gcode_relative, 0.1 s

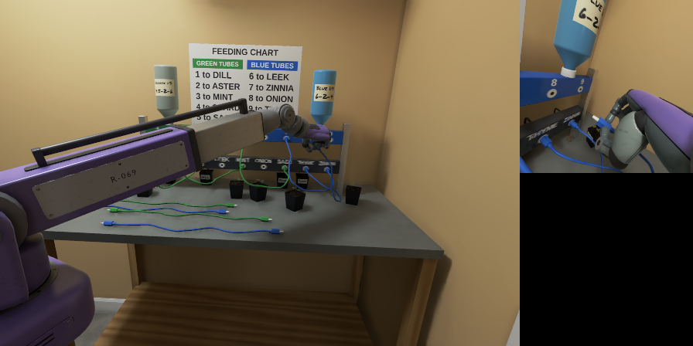R 819 -344 219, 54 -4 -84, 55 -74 39, 0, tips 19 36 105, 19 57 103, 7 32 73, -7 28 69, -17 29 62. Base. Camera -117 -544 402, 88 39 -28, 42 -91 3

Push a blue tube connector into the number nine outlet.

G91 G1 X18.4 Y-9.0 Z3.1 A-1.2 B-0.6 C-3.8 S0.0
